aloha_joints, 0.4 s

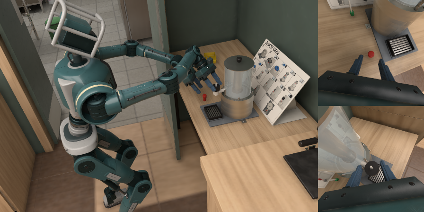R joints 91 4 -96 52 -124 98 106, 646 -141 191, 33 -57 -75, -87 -50 0, 52. L joints 76 20 -88 72 68 -51 18, 626 16 81, 44 -35 -83, -63 -78 -1, 45. Torso joints 347. Base. Camera 23 -1208 1080, 21 75 -63, 93 -36 -12
[1.333, 0.343, -1.541, 1.261, 1.192, -0.885, 0.315, 0.41, 1.594, 0.066, -1.680, 0.899, -2.172, 1.717, 1.846, 0.47, 0.347, 0.000, 0.000, 0.000]

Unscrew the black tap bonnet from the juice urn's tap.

[1.332, 0.343, -1.541, 1.261, 1.192, -0.885, 0.315, 0.41, 1.578, -0.079, -1.675, 0.607, -2.158, 1.763, 1.876, 0.47, 0.347, 0.000, 0.000, 0.000]
